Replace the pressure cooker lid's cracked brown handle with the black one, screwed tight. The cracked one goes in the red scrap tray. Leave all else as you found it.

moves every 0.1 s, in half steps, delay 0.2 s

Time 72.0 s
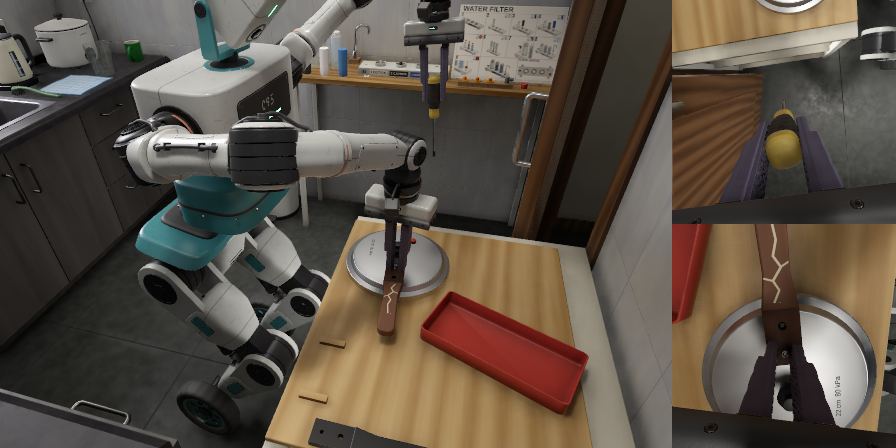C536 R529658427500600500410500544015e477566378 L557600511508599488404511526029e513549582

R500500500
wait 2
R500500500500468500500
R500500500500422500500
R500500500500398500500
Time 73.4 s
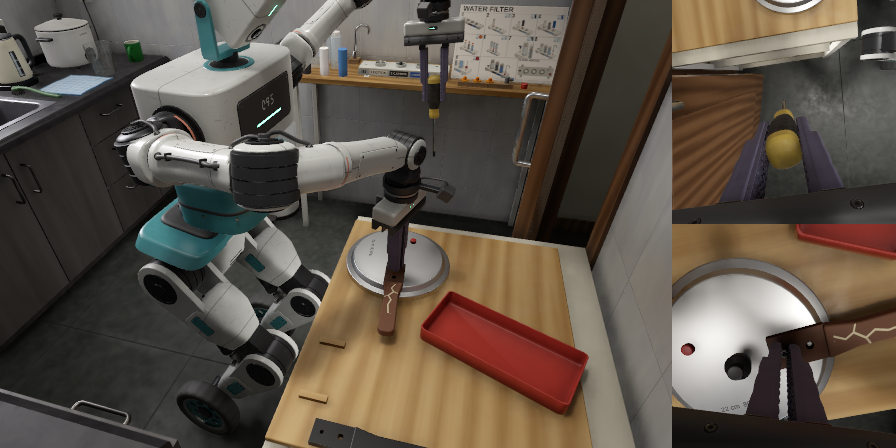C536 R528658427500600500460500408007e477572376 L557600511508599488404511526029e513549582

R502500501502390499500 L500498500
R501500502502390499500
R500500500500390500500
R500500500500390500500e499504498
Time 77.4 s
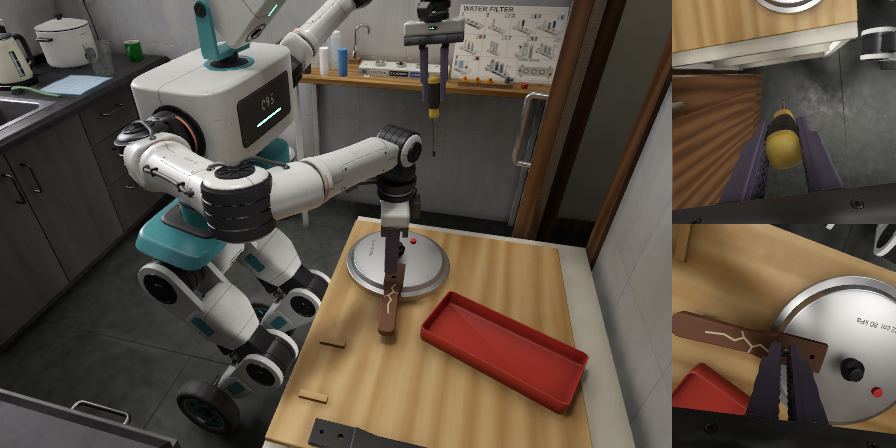C536 R524650415500600500525500597007e468575365 L557600511508599488404511526029e513549582

R482500460500590500500e468498476
R484500459500590500500e468498478
R484500459500590500500e470492482
R482502460500588500500
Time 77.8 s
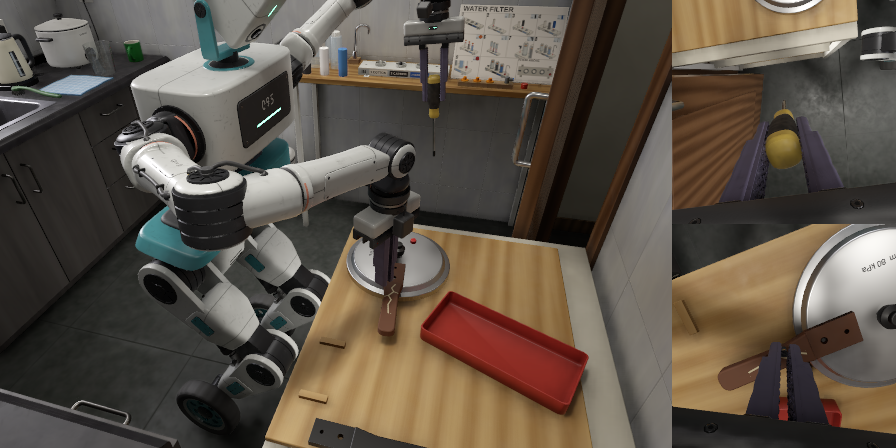C536 R520650406500600500580500560007e461574360 L557600511508599488404511526029e513549582

R482502460499588502500
R484500459499590502500
R484502459498590501500
R482502460499588498500
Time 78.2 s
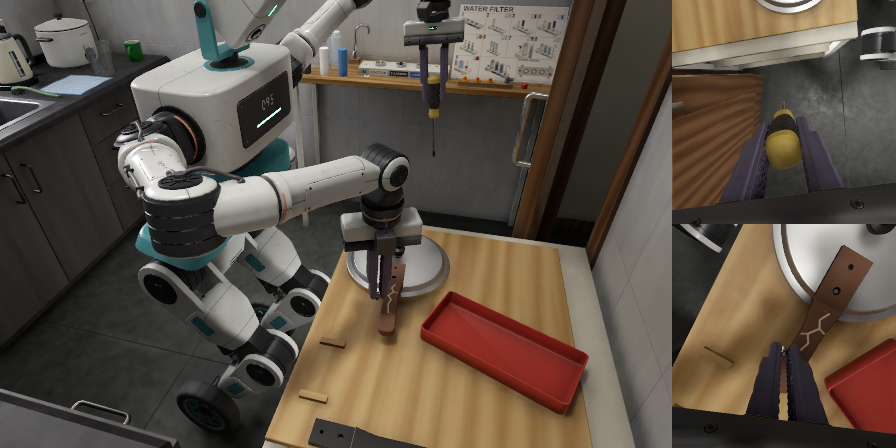C536 R516650398499600500600501496007e454574357 L557600511508599488404511526029e513549582

R482500460500588500500
R482500460500590500500e469496488
R484502459498590501500e467490489
R482500460498588501500
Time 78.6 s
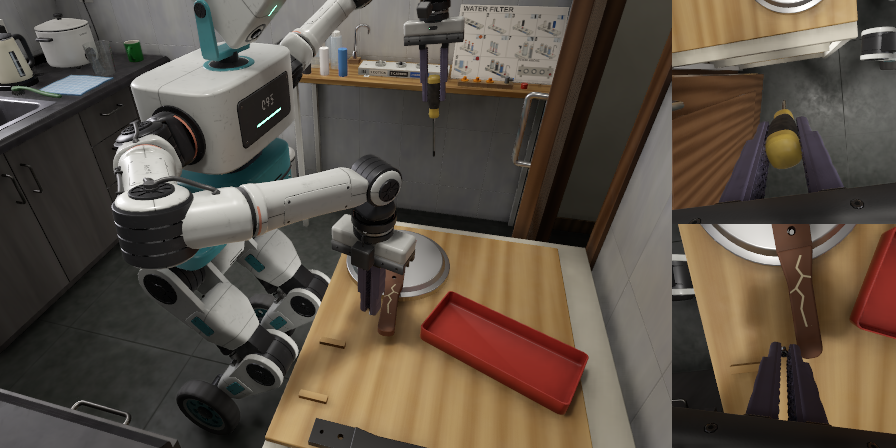C536 R512651389500600501576501435007e447574353 L557600511508599488404511526029e513549582

R482500460500590500500
R484500459500590500500
R484502459498588501500
R482502460498588501500
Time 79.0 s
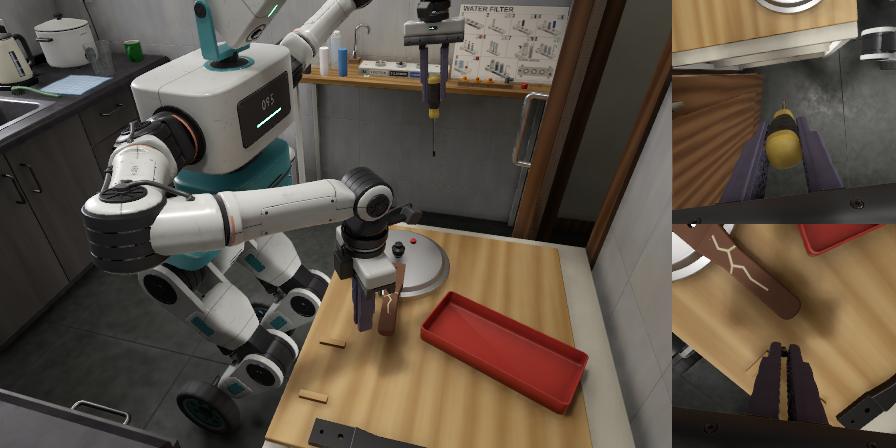C536 R508651380500600501518501402007e440574351 L557600511508599488404511526029e513549582

R482502460498590501500e469498493
R482500460498590501500e471498494
R484500459498588501500e475502495
R484502459500588500500e474502495
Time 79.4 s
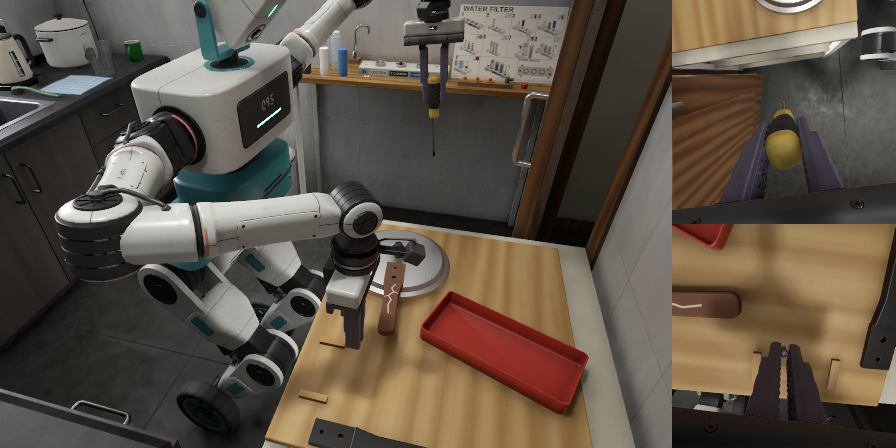C536 R504651371500600500453500412007e433575349 L557600511508599488404511526029e513549582

R484502459500590500500
R482500460498590501500
R482500460498588501500
R484500459498586501500
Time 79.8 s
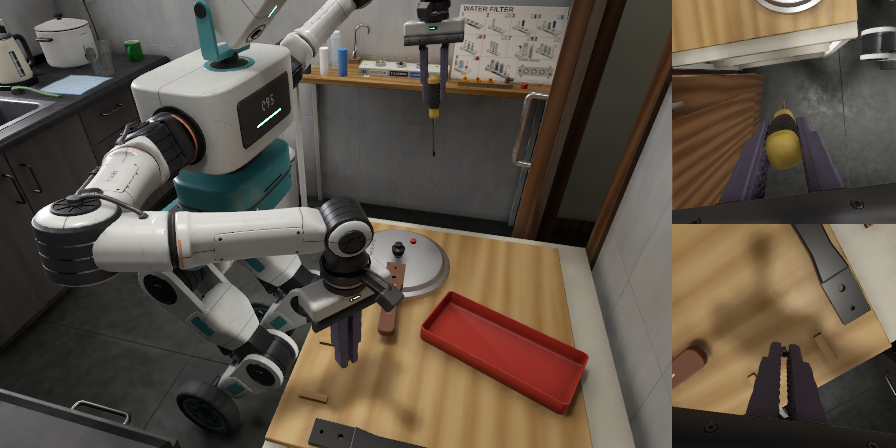C536 R501651362499600500408499461007e427576348 L557600511508599488404511526029e513549582

R485500463500582500500
R488502472500562500500
R490502482498540501500e492494500
R495500491498520501500
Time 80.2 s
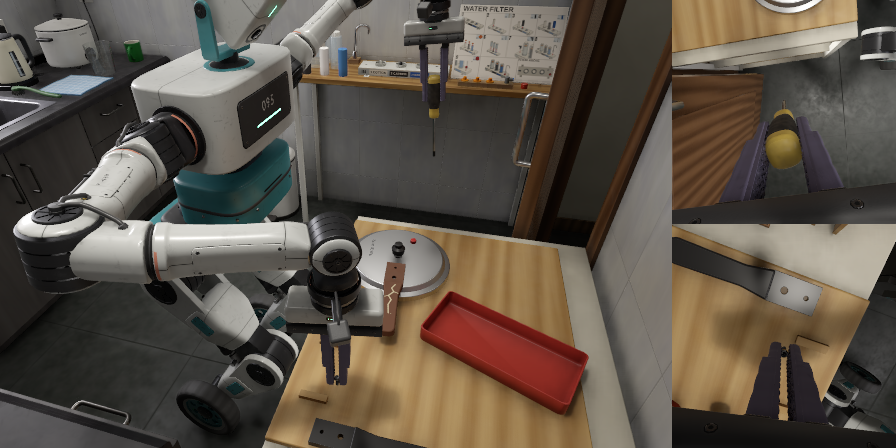C536 R497652354500600500401500517007e423577347 L557600511508599488404511526029e513549582

R499498498500506500500
hold
hold
R498504492
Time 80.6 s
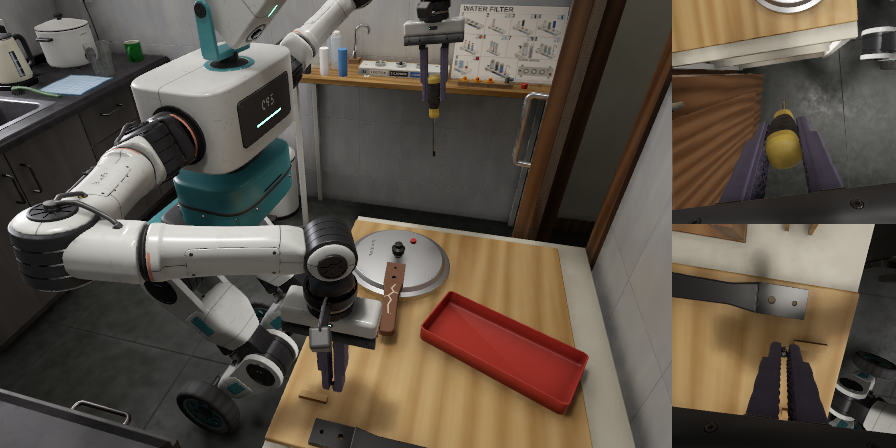C536 R497652353499600500403499526007e423576347 L557600511508599488404511526029e513549582

R492508481
R486514467
R481520458502502499500
R484524459
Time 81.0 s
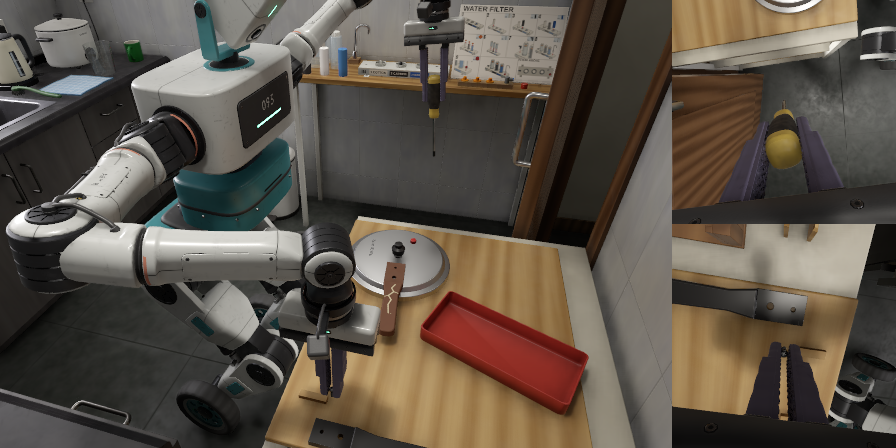C536 R495653349499600500403499526007e421577347 L557600511508599488404511526029e513549582

R486526469
R492520481
R495514491498500501500
hold
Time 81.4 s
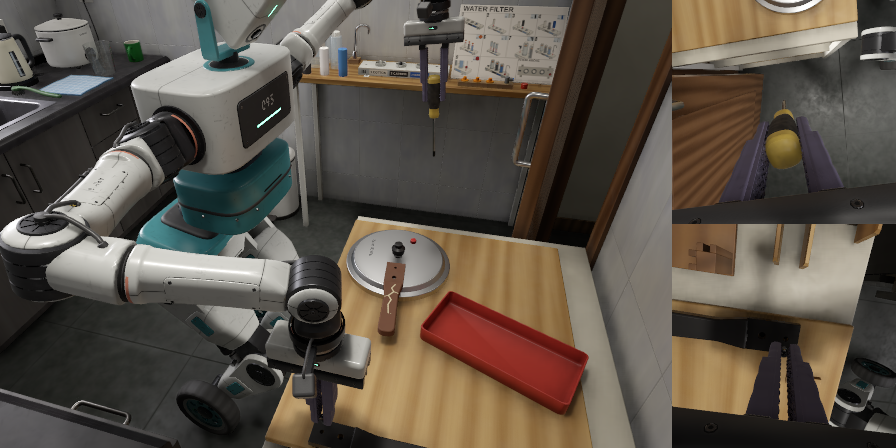C536 R492658342499600501404499527007e418580347 L557600511508599488404511526029e513549582

R500502500
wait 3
R500502500
R500506500
R500508500
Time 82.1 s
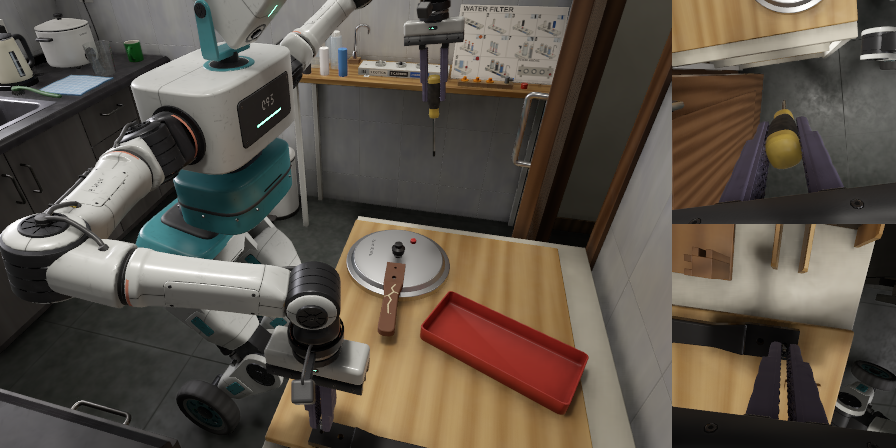C536 R492659342499600500404499527007e419580347 L557600511508599488404511526029e513549582

R500510500
R500510500
R500512500
R500512500
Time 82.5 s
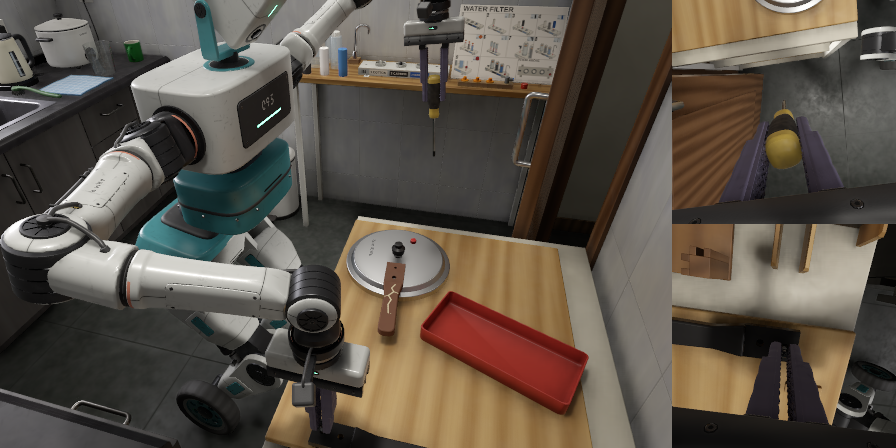C536 R492661342499600500404499527007e419580347 L557600511508599488404511526029e513549582

R500508500
R500504500
R500502500
hold
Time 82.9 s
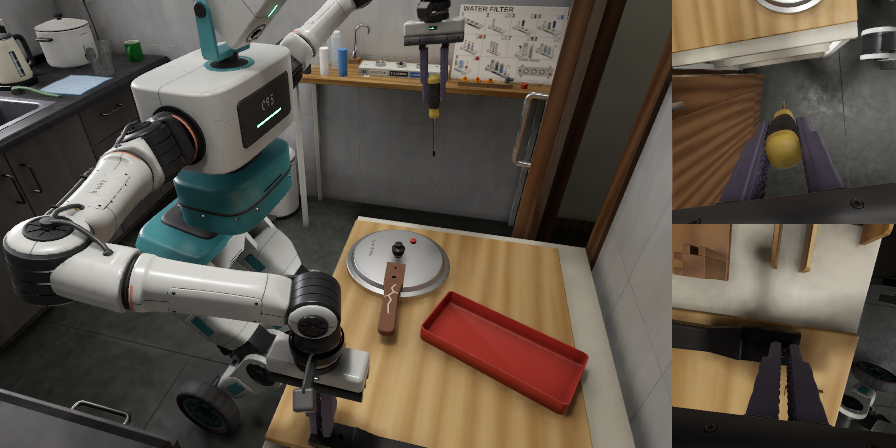C536 R492663342499600500404499527007e419581347 L557600511508599488404511526029e513549582

hold
R500500500500500500510
hold
hold
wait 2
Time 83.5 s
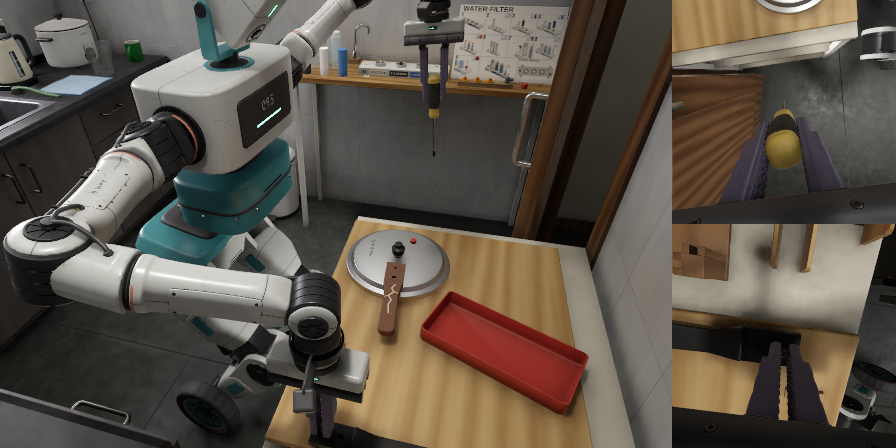C536 R492663342499600500404499527007e419581347 L557600511508599488404511526029e513549582

hold
R500498500500500500505
R500488500
R501476504500498500505
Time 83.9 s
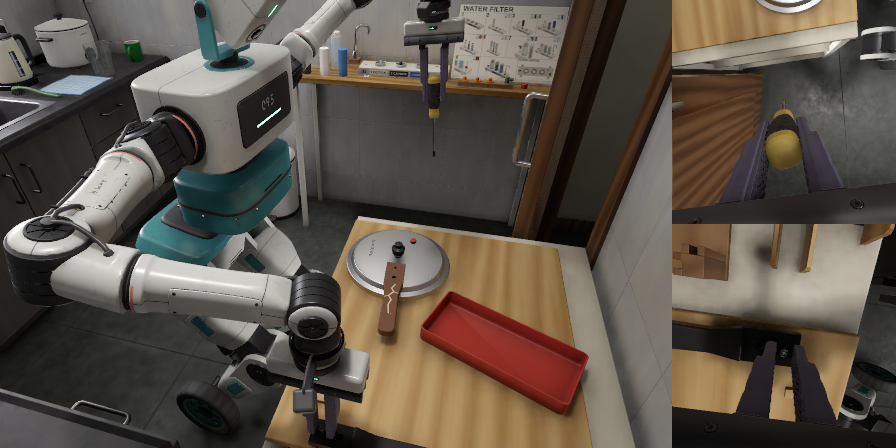C536 R492663342499600500404499527022e419581347 L557600511508599488404511526029e513549582

R508466521
R518464540
R530470566
R538478585500498500505e541480504
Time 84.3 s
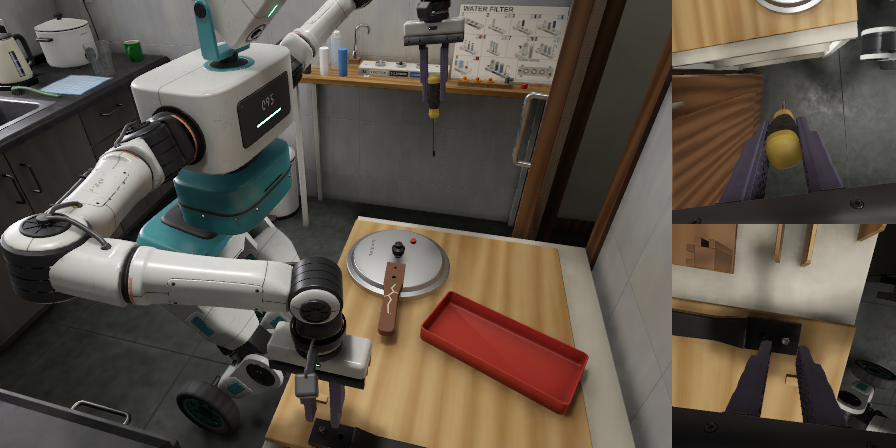C536 R494657346499600500403499526027e420579347 L557600511508599488404511526029e513549582

R540486592e552478507
R543492596500498500508e560476511
R543496596502498499500
R543496596502498499509
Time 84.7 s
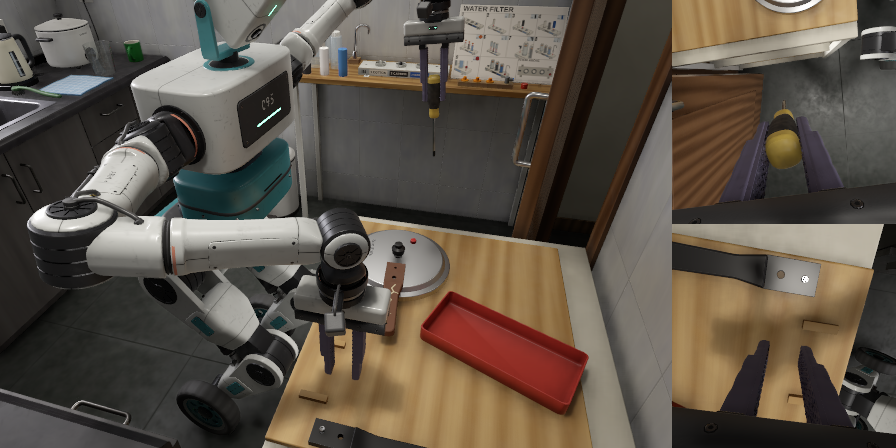C536 R503653366499600500403499525040e431574349 L557600511508599488404511526029e513549582

R543498596502498499500
R544498598500498500508
R543498596500498500500
R543498594501498498503e572488537
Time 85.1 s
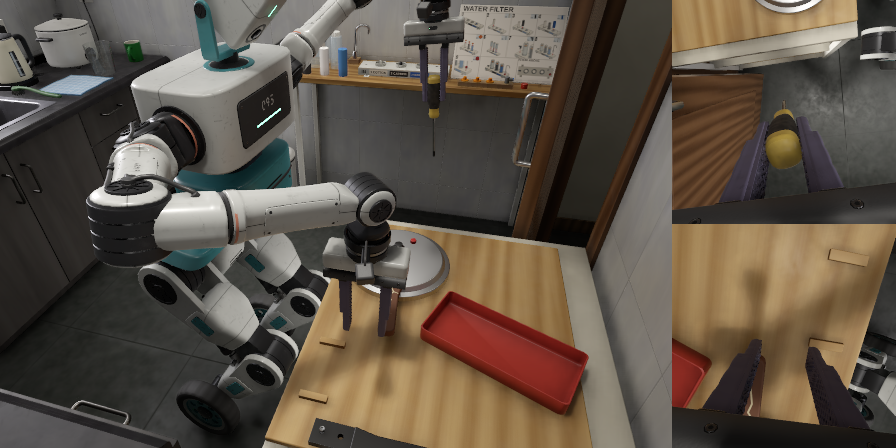C536 R511653384499600500403499524057e442572352 L557600511508599488404511526029e513549582

R542500590501498498500e569486542
R538500587
R536502579502498499500
R531502570502498499500
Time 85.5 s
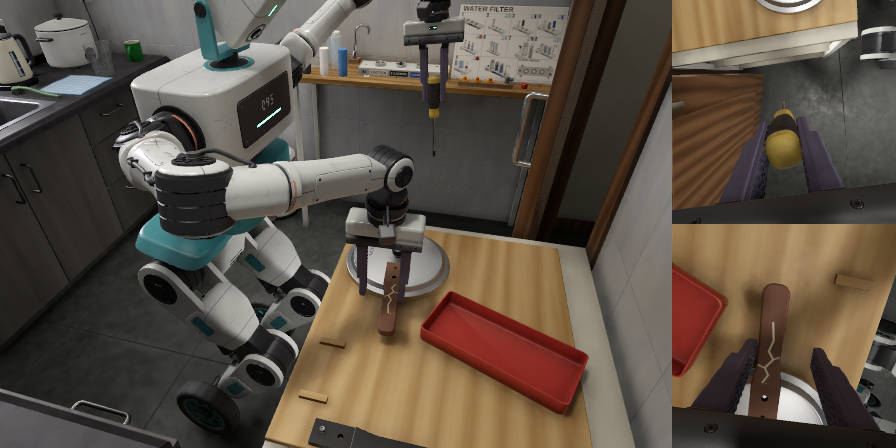C536 R521653407500600500402500522060e463569363 L557600511508599488404511526029e513549582

R524502553
R517500535
R508500514
R501500504
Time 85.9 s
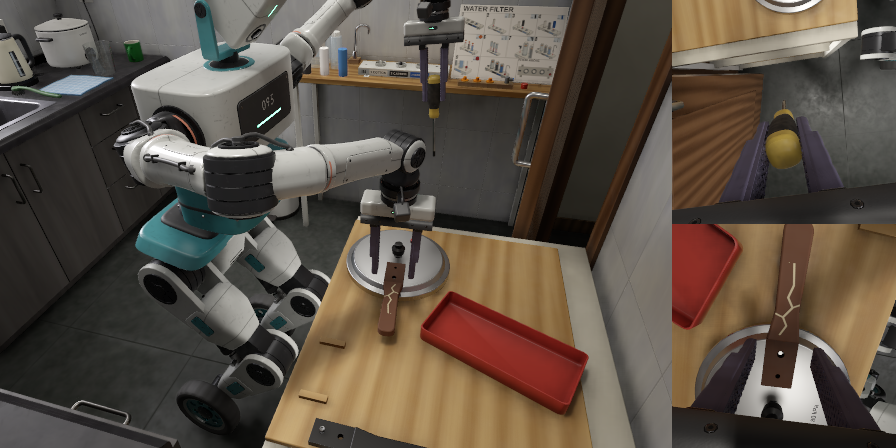C536 R527653419499600500402499521060e472569370 L557600511508599488404511526029e513549582

hold
R500500500500498500500
hold
hold
